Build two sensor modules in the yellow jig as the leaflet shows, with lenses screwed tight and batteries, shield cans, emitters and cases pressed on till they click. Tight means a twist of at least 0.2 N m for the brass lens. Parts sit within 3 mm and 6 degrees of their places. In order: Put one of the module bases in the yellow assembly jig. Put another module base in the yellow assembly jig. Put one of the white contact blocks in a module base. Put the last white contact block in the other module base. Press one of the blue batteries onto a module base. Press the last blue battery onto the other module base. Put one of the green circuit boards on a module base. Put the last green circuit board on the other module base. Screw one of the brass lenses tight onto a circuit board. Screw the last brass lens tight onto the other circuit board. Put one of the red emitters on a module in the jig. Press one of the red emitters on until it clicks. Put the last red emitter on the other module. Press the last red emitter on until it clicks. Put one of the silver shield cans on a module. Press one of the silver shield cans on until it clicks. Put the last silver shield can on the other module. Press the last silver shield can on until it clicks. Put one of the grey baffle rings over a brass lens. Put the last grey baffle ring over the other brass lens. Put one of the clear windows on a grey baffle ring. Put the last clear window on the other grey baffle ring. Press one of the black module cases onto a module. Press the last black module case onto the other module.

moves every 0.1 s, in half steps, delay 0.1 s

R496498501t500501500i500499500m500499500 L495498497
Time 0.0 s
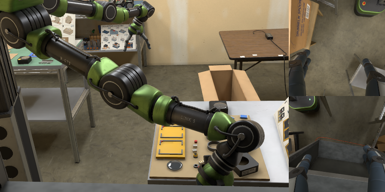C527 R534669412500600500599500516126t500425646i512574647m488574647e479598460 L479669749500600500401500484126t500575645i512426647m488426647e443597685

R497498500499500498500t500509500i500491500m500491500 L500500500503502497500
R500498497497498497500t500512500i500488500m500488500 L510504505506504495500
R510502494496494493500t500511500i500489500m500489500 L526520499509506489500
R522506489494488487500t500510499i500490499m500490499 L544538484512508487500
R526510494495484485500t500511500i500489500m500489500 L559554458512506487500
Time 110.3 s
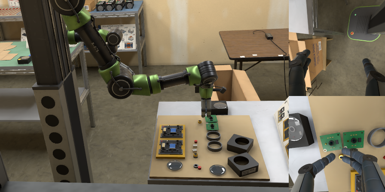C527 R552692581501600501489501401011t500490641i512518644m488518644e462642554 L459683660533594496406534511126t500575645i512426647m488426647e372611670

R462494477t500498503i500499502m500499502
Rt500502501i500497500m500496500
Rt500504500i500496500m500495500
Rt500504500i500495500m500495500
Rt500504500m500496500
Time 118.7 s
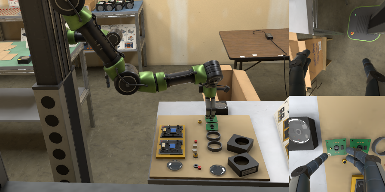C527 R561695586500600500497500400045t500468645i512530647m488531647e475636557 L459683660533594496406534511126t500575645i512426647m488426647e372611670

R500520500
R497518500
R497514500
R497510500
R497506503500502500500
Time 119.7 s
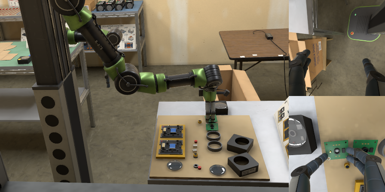C527 R561700587500600500494500400045t500469645i512531647m488531647e475636558 L459683660533594496406534511126t500575645i512426647m488426647e372611670

R496500514500510500500
R498500510500508500500
Ri500498500m500498500
R498498501t500499501
hold
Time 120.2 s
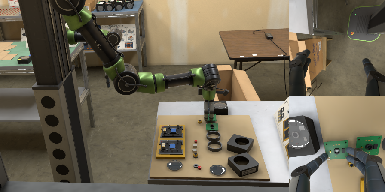C527 R561700589500600500487500401045t500469645i512531646m488531646e474636559 L459683660533594496406534511126t500575645i512426647m488426647e372611670

R498496501t500495500i500503500m500503500
Rt500489500i500511500m500511500
Ri500512500m500512500
Rt500494500i500508500m500508500
Ri500503500m500503500
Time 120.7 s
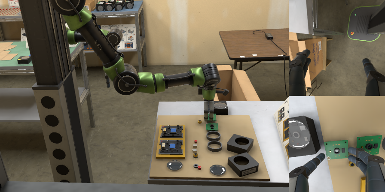C527 R561699590500600500487500401062t500459646i512538647m488538646e474637559 L459683660533594496406534511126t500575645i512426647m488426647e372611670

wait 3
R499500498
R499504498
R497506500
R497508500
R497508500
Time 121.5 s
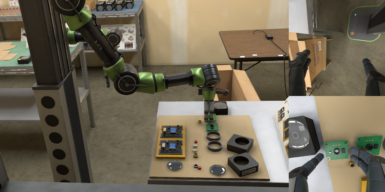C527 R561700590500600500487500401066t500458646i512541646m488541646e474636559 L459683660533594496406534511126t500575645i512426647m488426647e372611670

hold
R499504498
R499502498
hold
hold
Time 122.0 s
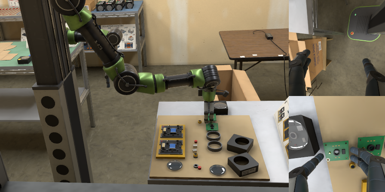C527 R561701590500600500487500401066t500458646i512541646m488541646e474636559 L459683660533594496406534511126t500575645i512426647m488426647e372611670

Rt500504499i500496500m500496500
R497500500i500495500m500495500
Rt500505500i500495500m500495500
Rt500505500i500495500m500495500
Rt500505500i500495500m500495500
Rt500502500i500498500m500499500
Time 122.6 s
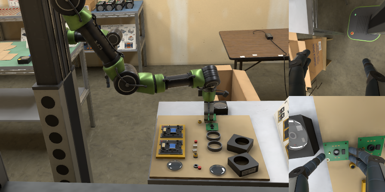C527 R561701590500600500487500401057t500462645i512536647m488536647e474636559 L459683660533594496406534511126t500575645i512426647m488426647e372611670

Rt500506499i500496499m500496499
Rt500510498i500493499m500493499
Rm500492499
Rt500510498i500492499m500492499
Rt500509499i500491499m500491499
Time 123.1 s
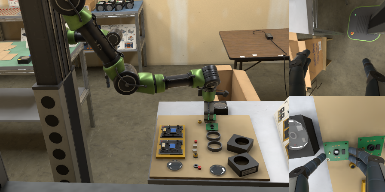C527 R561701590500600500487500401053t500465644i512536646m488536646e474636559 L459683660533594496406534511126t500575645i512426647m488426647e372611670

Rt500508499i500491499m500492499
Rt500507499i500493499m500493499
Rt500507500i500494500m500494500
Rt500506500i500495500m500495500
Rt500506500i500495500m500495500
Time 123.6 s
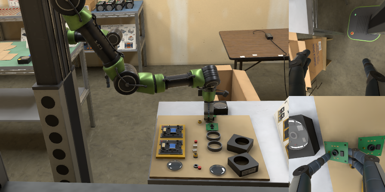C527 R561701590500600500487500401030t500476644i512524646m488523645e474636559 L459683660533594496406534511126t500575645i512426647m488426647e372611670

Rt500507499i500494499m500495499
R499500498i500494499
Rt500507499i500493499m500495500
hold
hold
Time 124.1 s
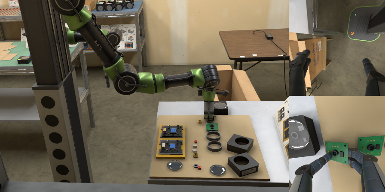C527 R561701590500600500487500401023t500481644i512522646m488519645e474636559 L458683660533594496406534511126t500575645i512426647m488426647e372611670

Rt500502500i500496499m500499500
Rt500501500i500497500
R497500500i500499500
Rt500499500i500501500m500501500
R497498500t500497500i500503500m500503500
Rt500496500i500504500m500505500
